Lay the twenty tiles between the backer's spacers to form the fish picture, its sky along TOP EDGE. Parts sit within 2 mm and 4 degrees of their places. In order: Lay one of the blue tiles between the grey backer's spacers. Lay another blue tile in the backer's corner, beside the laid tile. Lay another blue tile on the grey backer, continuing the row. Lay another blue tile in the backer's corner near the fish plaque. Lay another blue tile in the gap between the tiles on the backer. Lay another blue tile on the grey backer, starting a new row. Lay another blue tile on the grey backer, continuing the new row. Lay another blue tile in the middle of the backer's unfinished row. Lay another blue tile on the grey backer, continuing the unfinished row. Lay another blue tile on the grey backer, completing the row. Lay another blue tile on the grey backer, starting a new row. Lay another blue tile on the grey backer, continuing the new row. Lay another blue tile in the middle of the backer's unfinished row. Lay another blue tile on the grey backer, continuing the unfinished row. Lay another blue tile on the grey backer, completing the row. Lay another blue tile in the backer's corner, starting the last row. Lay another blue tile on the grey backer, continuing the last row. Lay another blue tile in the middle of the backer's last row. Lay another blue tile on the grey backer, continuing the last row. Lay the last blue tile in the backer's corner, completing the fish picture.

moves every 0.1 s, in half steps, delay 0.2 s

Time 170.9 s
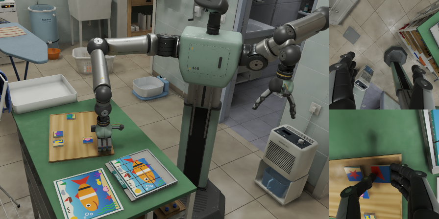C531 R441745565497599512524512404033t500473645i523523646m500523646r477523646e428639619 L621658529500600500402500520126t500576645i523426647m500426647r477426647e671578587

R530472493499426502500e506478489
R536484492497414500500e506482489
R539494492498408499500e503488492
R542498492497404498500
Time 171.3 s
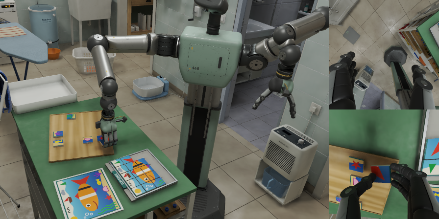C531 R445737564492599508559511420033t500473645i523523646m500523646r477523646e428635620 L621658530500600499402500520126t500576645i523426647m500426647r477426647e670579588

R540500493497402498500
R539498492497402498500
R540498490497402498500e501494496
R539498492498402496500e502490497
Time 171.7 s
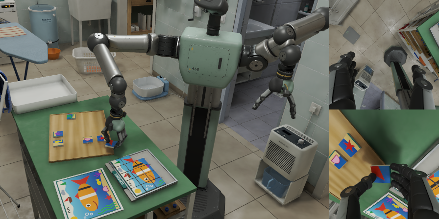C531 R454736561490600499597509477033t500473645i523523646m500523646r477523646e428634620 L622658529500600500402500520126t500576645i523426647m500426647r477426647e670579588

R539500492498404496500
R539500492498402496500e499512502
R539496489499402494500e500510493
R537498491501402496500
